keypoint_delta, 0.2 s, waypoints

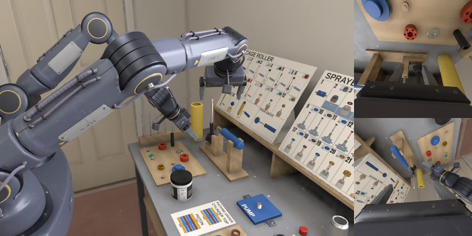R 132 296 851, 0 82 57, -100 0 -1, 110. L 48 512 997, 56 81 18, -32 0 95, 49. Base. Camera 1424, -1 40 92, 100 3 0

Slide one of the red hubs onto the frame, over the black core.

R500500500 L488507494504501495499501494
